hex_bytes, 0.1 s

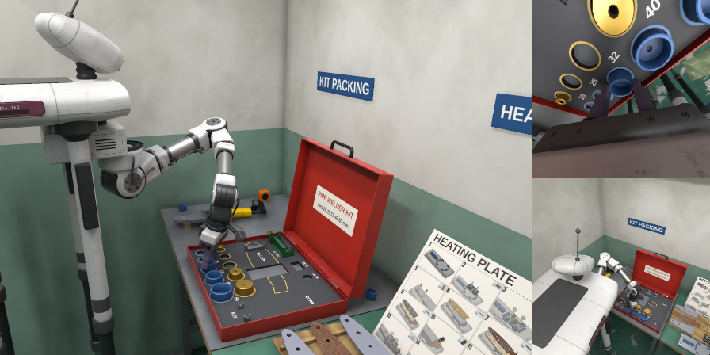R -169 621 1114, -24 97 8, -29 0 -96, 39. Base. Camera 676, 0 30 95, 100 -1 0

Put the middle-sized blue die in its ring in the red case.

803805826800800800BBF800800800
